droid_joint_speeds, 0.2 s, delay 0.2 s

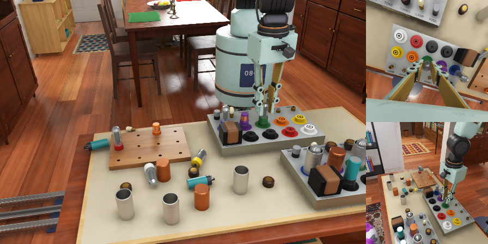R joints 13 34 129 1 17 156, 597 -131 123, 1 0 -100, 18 -98 0, 27. Torso joints 154. Base. Camera 1454 -517 617, -85 11 -52, 15 99 -3

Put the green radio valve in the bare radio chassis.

[0.00, 0.00, 0.00, 0.00, 0.00, 0.00, 0.90, 0.000, 0.000, 0.000, 0.00]
